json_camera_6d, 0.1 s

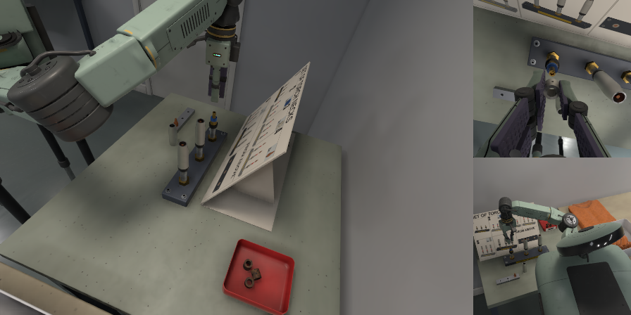R -56 -174 627, -14 68 72, -9 71 -70, 16. Base. Camera 526, 14 -69 -71
{"arm": {"position": [-0.056, -0.174, 0.627], "rotation": [0.986, 0.159, 0.041, -0.086, 0.712, -0.697], "gripper": 0.016}, "base": [0.000, 0.000, 0.000]}

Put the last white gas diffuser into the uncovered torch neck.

{"arm": {"position": [-0.056, -0.174, 0.629], "rotation": [0.987, 0.151, 0.045, -0.077, 0.713, -0.697], "gripper": 0.011}, "base": [0.000, 0.000, 0.000]}
